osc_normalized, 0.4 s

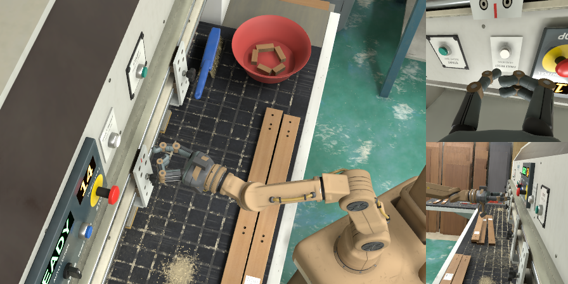R 444 -320 453, 55 -83 5, 83 55 0, 0, tips 0 0 122, 10 9 91, -10 9 91. Camera 711 344 1717, -26 -43 -87, -87 50 1

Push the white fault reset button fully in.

[0.228, -0.196, 0.004, 0.000, 0.000, 0.000, 1.00, 0.000, 0.000, 0.000, 0.000, 0.000, 0.000, 0.000, 0.000, 0.000]
